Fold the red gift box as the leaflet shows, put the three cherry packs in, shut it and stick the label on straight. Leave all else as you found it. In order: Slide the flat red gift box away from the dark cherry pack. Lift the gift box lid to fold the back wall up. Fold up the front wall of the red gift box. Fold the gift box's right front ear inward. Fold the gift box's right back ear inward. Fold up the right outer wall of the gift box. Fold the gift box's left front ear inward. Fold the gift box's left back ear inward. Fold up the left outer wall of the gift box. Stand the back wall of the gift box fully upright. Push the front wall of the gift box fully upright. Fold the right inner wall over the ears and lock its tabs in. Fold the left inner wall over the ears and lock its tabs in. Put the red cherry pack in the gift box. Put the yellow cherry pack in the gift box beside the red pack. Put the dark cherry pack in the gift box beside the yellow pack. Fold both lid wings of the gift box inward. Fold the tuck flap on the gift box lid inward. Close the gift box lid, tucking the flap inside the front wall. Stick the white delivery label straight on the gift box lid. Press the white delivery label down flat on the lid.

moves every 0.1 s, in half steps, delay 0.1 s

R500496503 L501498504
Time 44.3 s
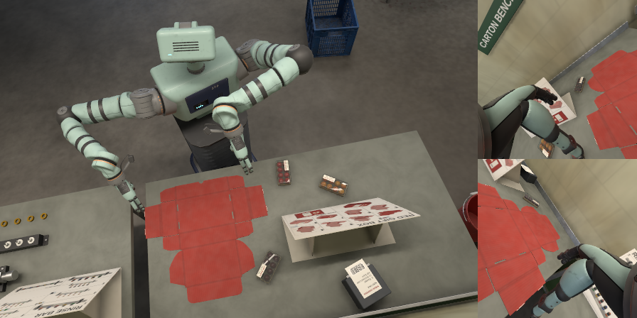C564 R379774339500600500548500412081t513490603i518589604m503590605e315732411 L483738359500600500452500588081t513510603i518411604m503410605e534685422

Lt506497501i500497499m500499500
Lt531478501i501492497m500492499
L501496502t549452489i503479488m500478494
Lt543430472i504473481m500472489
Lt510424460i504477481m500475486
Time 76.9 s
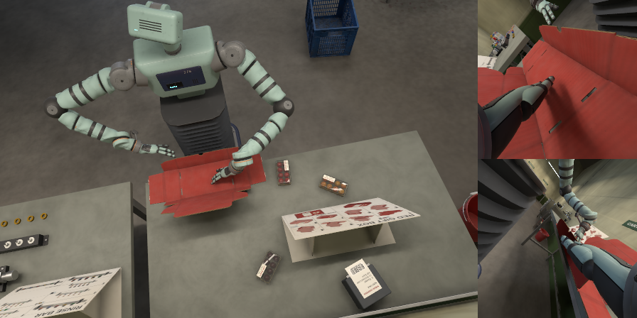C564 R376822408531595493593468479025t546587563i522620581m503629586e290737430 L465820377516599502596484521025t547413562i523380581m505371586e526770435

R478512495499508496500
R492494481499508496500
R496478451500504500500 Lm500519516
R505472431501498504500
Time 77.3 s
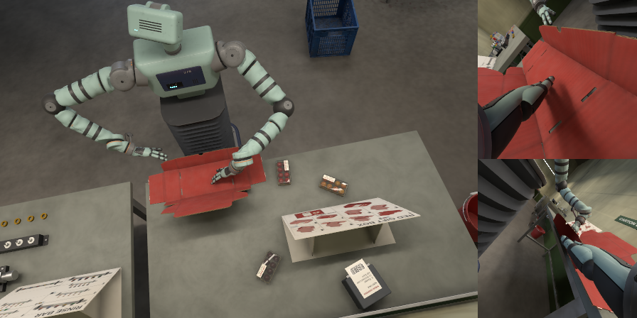C564 R371823404533594491590466474025t546587563i522620581m503629586e290736430 L465820377516599502596484521025t547413562i523380581m504371586e526770435

R522472425502490509500m500501499
R537476428500484510500
R550480435500476510500
R555482450502470512500
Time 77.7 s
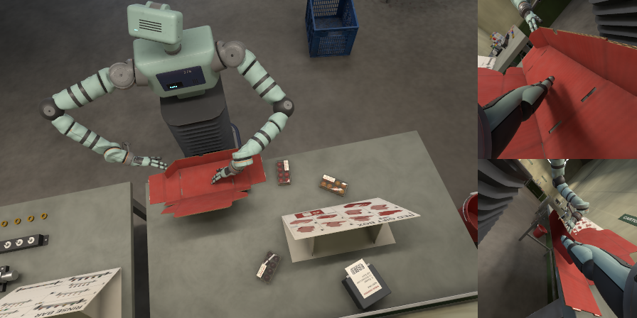C564 R377818387528596496595472486025t546587563i522620581m505629586e300728413 L465820377516599502596484521025t547413562i523380581m504371586e526770435

R555484466502466512500m498500499
R549488481500468510500
R539490491499472508500
R526492497499478506500
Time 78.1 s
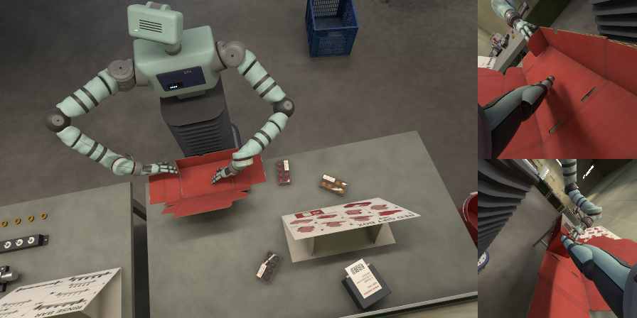C564 R386816382521598502597479506025t546587563i522620582m503629585e316721398 L465820377516599502597484521025t547413562i523380581m504371586e526770435

R517494502498486504500m501500500 Lm500519515
R498496504499498498500
R474498503501512492500i500501499
R439498495504518489500
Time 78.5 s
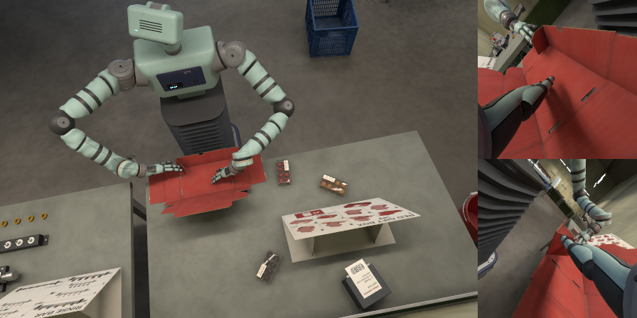C564 R387815382521598503597479513025t546587563i522620582m504629585e315721399 L465820377516599502597484521025t547413562i523380581m504371585e526770435

R405492482508516491500m500499501 Lm500519516
R399494462512514493500m500500501
R417504436514512499500
R450512420513510503500i500499501 Lm501519516
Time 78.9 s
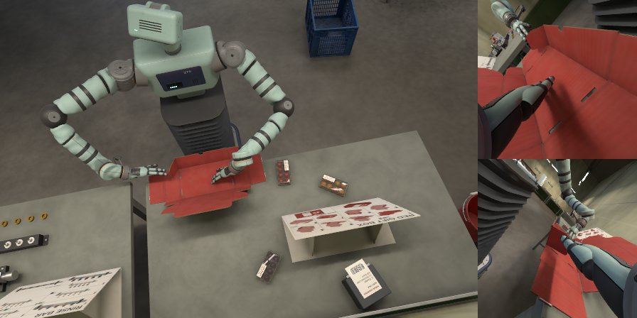C564 R368815376528596506596472499025t546587563i522621581m504629585e308723405 L465820378516599502596484521025t547413562i523380581m503372586e526770435

R489512414511508507500m500500499
R513510415509506511500m500499500
R521508415509504511500 Lm500519516
R521508415509506511500m500499500e563542456
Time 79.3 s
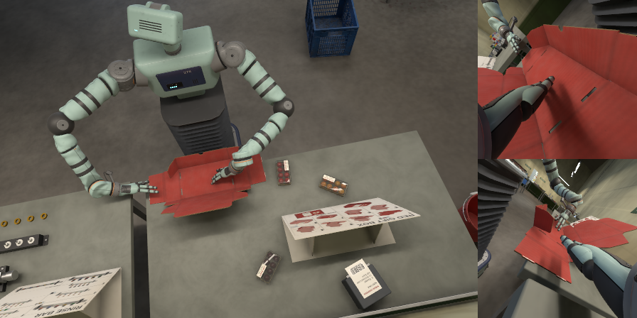C564 R365818355523596515597478492023t546587563i522620582m504627589e319728395 L465820377516599502597484521025t547413562i523380581m504371586e526770435

R520510414507506512500m500499500e565552462
R516508435505506509500m500503496 Lm500519516
R511502470
hold
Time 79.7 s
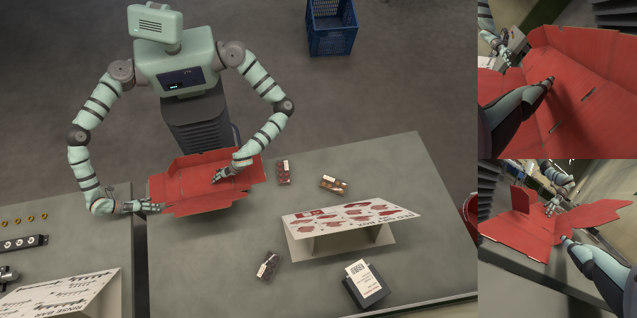C564 R368820342518596519598484487023t546587563i522620582m504625590e329736389 L465820377516599502597484521025t547413562i523380581m504371586e526770435

hold
Lm500518516
hold
hold
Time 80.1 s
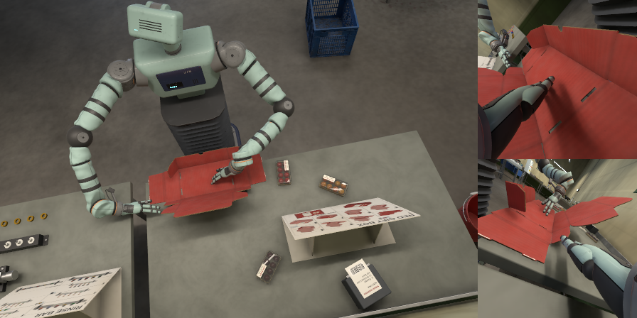C564 R368820342518597518598484487023t546587563i522620582m504626589e329736389 L465820377516599502597484521025t547413562i523380581m503371586e526770435

R504498499m500499500
Rm500503496
Lm500518516
R501498502
Rm500503496 Lm500517515
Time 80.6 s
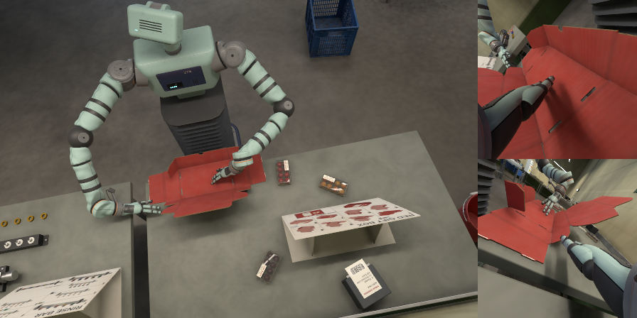C564 R368820342518597518598484487023t546587563i522620582m504626589e329736389 L465820377516599502597484521025t547413562i523380581m504371586e526770435

R503500500 Lm500519516
R512504490504502502500m500499500
R524508483507502502500m500503497 Lm500518515
R543510493506498498500 Lm501517514
R553506508501492492500m500504495
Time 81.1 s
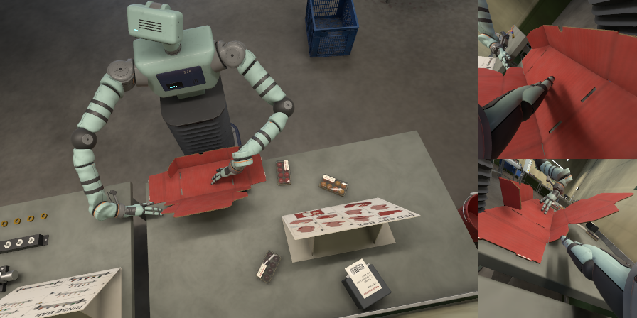C564 R372821339518596521598485486023t546587563i522620582m504626590e335740387 L465820377516599502597484521025t547413562i523380581m503371586e526770435

R529500526496484485500m500500499
R498492538493478482500
R491478552487476487500m500499500
R502466566482478494500m500504495
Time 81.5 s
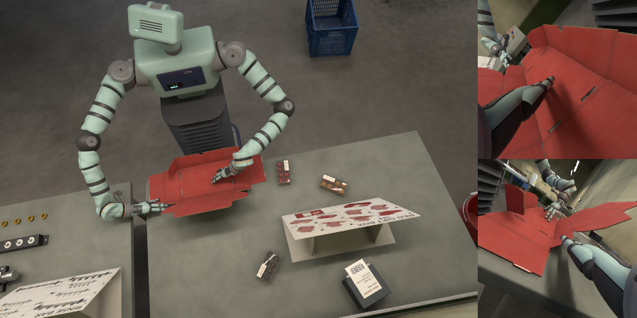C564 R377821345525595521597475500023t546587563i522620582m504625591e331739389 L465820377516599502597484521025t547413562i523380581m504371585e526770435

R529466570482488497500 Lm500518515
R550474565482496497500i502501499
R559482547483506498500m500503496
R561490530486514501500m500503496
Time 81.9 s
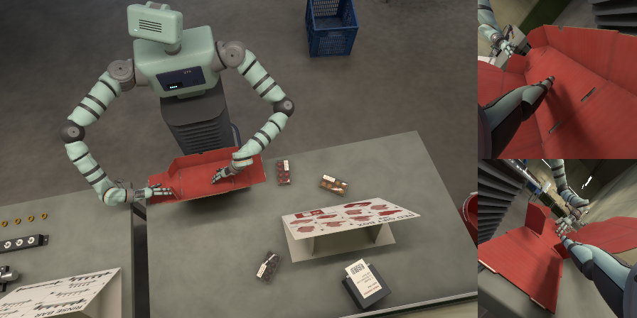C564 R385815360526596506596474509023t546587563i523621581m503626589e321729393 L465820377516599502596484521025t547413562i523380581m503371586e526770435

R554494518493518504500
R544496510498518504500m501504495
R529498504499514506500i499500500m501504494
R513498500500508503500m501504494 Lm500517515
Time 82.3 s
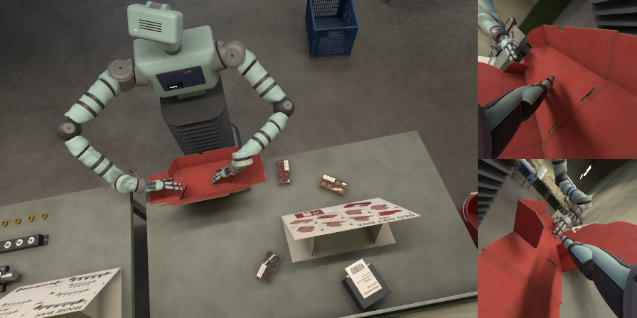C564 R395815362523597500597477498024t546587563i523621581m504627588e322727393 L465820377516599502597484521025t547413562i523380581m504371586e526770435

R479496497500498497500m500503494
R444494502499492493500m500503494e473500517
R410494532500502490500m499502495e433498547
R392498568500512490500m500501497 Lm500518516
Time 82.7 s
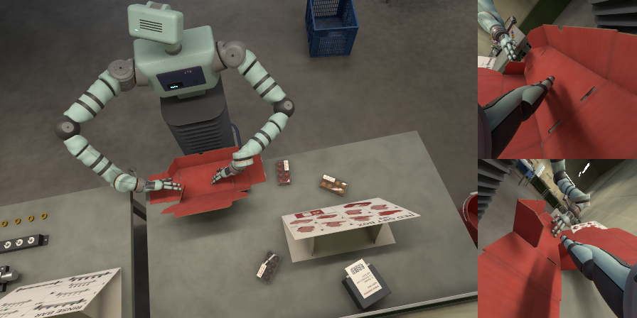C564 R387814363526596500596474499025t546587563i522621581m504629586e314726399 L465820377516599502597484521025t547413562i523380581m504371585e526770435

R416510584499516493500m500500499
R453520588499518493500m500500501
R471526588501518492500m500499502
R476526587501518492500
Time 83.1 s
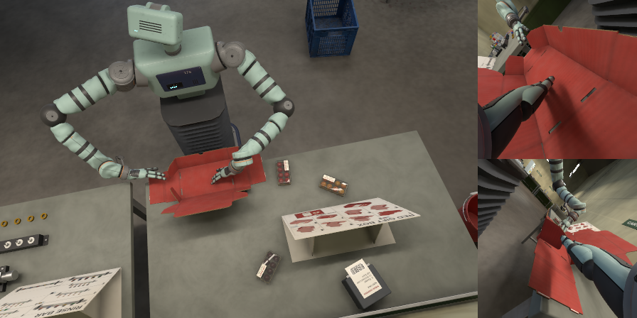C564 R371818383533594494593467485025t546587563i522621581m504629585e298730416 L465820377516599502596484521025t547413562i523380581m503371586e527770435

R476526587499518493500
R476532584499518493500
R486562568498518491500
R500590547497516490500
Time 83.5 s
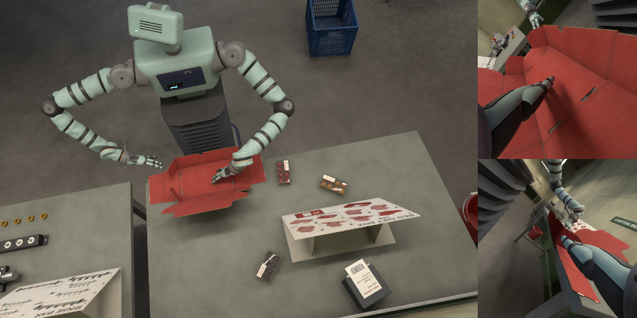C564 R366827400537592488588461473025t546587563i522621581m504628586e290739430 L465820378516599502596484521025t547413562i523380581m503371586e527770435

R508578516498510491500
R517548486498504494500 Lm501518515
R527518452
R535500430
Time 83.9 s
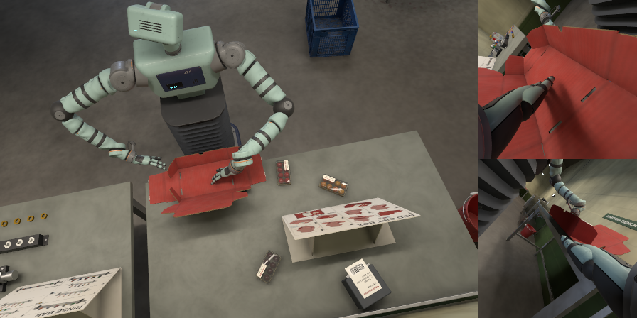C564 R370839397542590485584456470025t546587563i522621581m504628586e293753429 L465820377516599502597484521025t547413562i523380581m504372586e527770435

R523496450
R509496482
hold
Rm500501499 Lm500517515
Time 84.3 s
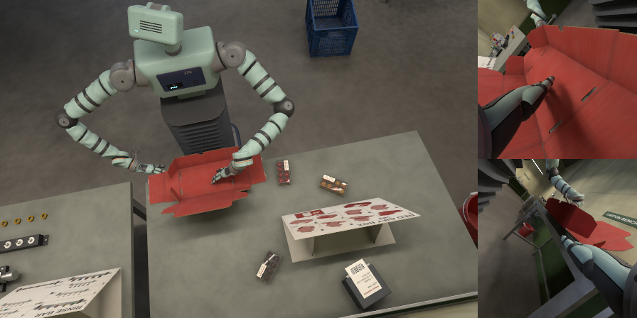C564 R373839391541590485585456470025t546587563i522621581m504628586e295754425 L465820377516599502597484521025t547413562i523380581m504371586e527770435

hold
hold
R498484501
R498468501501500502500
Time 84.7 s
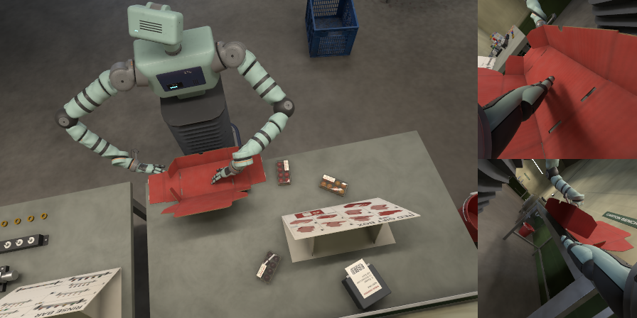C564 R372838391541590485585456470025t546587563i522621581m504629585e295753425 L465820377516599502597484521025t547413562i523380581m504371585e527770435

R500456503502500506500m499500500
R500450503503498510500
R507444499510494512500
R516440497517492514500
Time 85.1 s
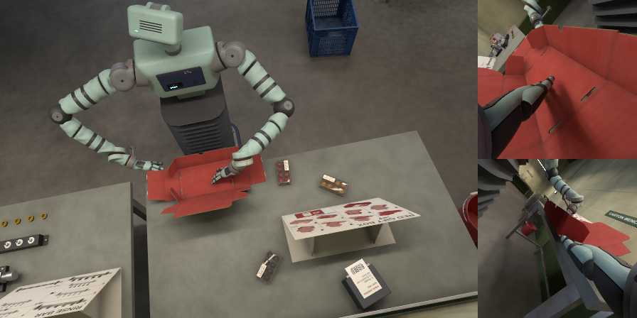C564 R372828391535593490588464470024t546587563i522619583m503628586e293742424 L465820377516599502596484521025t547413562i523380581m503371586e527770435

R526442497522490511500m500501499
R536446496526486507500i500502498
R543456496526486507500
R544466497524486507500i501502497m501502498
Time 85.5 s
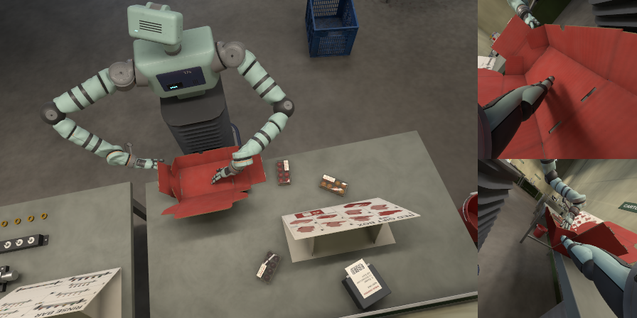C564 R380817391527596511593476473024t546587563i522619583m503627587e302726411 L465820377516599502597484521025t547413562i523380581m504371586e527770435

R544478497522488505500i501503496m501502497
R543488499519490505500i501501498m501502497e568468441
R538496500517490504500e566480448
R534502501514492504500i500499501m501505495
